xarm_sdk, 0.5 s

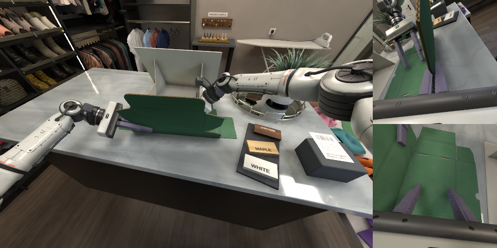R 609 26 20, 6 68 -73, 100 -9 0, 70. L 509 150 55, 6 -92 -39, -94 8 -33, 3. Base. Head 0 45. Camera 150 -1 432, 71 0 -70, 0 -100 0
right.set_servo_cartesian([608.7, 25.7, 19.8, 179.7, -43.1, 85.2])
right.set_gripper_position(465)
left.set_servo_cartesian([509.5, 150.0, 54.9, -139.2, -59.4, -131.5])
left.set_gripper_position(23)
base.move(0.0, 0.0, 0.0)
head.move(0.1, 44.6)

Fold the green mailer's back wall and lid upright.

right.set_servo_cartesian([605.9, 26.0, 7.8, 179.9, -42.1, 85.5])
left.set_servo_cartesian([520.0, 149.4, 53.5, -165.1, -65.3, -108.4])
left.set_gripper_position(0)
base.move(-0.1, 0.1, 0.0)
